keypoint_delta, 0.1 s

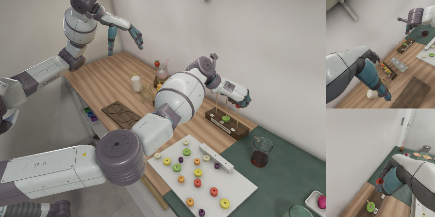R 265 574 755, 31 88 36, 76 1 -65, 12, tips 23 36 153, 23 80 154, 9 56 78. L -213 358 955, 0 100 0, -95 0 -32, 119, tips 21 14 152, 30 -130 154, 6 -130 154. Base. Camera 756, -7 60 80, 99 11 0

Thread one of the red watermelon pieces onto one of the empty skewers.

R499493501497501502504501496t500499499i500501500m500500500 L500500500 B500500500
